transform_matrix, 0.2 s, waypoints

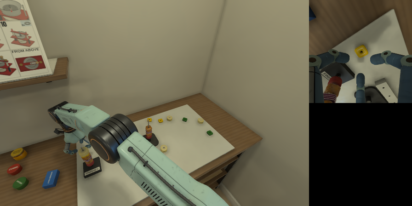R 592 341 71, 0 0 -100, 47 -89 0, 44, tips 0 -32 134, 25 15 131, -25 15 131. Base. Camera 47 172 695, 71 -35 -61, -44 -90 0
matrix: 0.885 0.465 -0.001 0.592 0.465 -0.885 0.000 0.341 -0.001 0.000 -1.000 0.071; gripper: 0.044; thumb: 0.000 -0.032 0.134; index: 0.025 0.015 0.131; middle: -0.025 0.015 0.131
base: 0.000 0.000 0.000

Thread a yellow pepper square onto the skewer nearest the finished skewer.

matrix: 0.881 0.474 0.002 0.592 0.474 -0.881 0.006 0.341 0.005 -0.005 -1.000 0.071; gripper: 0.048; index: 0.027 0.016 0.133; middle: -0.027 0.016 0.132
